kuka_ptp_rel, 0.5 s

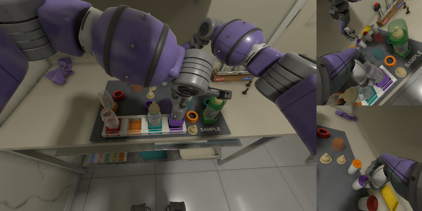R joints 103 26 -70 52 84 -58 -22, 697 -137 124, 0 -1 -100, 74 67 -1, 23, tips 15 27 124, 23 66 126, 6 66 125, -10 41 66. L joints 129 6 -107 110 66 -77 96, 425 -94 138, -11 11 -99, -97 21 13, 43, tips 15 -18 124, 24 -76 125, 6 -75 125, -10 -43 56. Torso joints 418. Base. Head -3 53. Camera 165 -4 491, 61 -3 -80, -5 -100 0

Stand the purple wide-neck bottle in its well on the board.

R: GRIP(22.9)
L: PTP_REL {A1 -1.36, A2 -0.83, A3 -0.82, A4 -1.59, A5 -1.78, A6 0.57, A7 0.32}
L: GRIP(28.3)
L: SET_thumb({thumb_x -0.1, thumb_y 2.5, thumb_z 0.3})
L: SET_index({index_x 0.0, index_y 1.1, index_z 0.4})
L: SET_middle({middle_x 0.0, middle_y -0.2, middle_z 0.2})
